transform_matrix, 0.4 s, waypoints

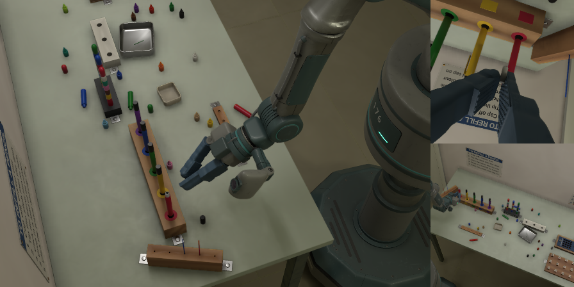R 675 92 147, 82 8 -56, -9 100 0, 5. Base. Camera 755 701 1217, -13 -54 -83, -97 24 -1
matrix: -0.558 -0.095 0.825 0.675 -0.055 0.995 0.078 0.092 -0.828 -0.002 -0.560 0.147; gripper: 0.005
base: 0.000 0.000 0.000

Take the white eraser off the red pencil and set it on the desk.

matrix: -0.558 -0.094 0.824 0.665 -0.055 0.996 0.077 0.088 -0.828 -0.002 -0.561 0.058; gripper: 0.000
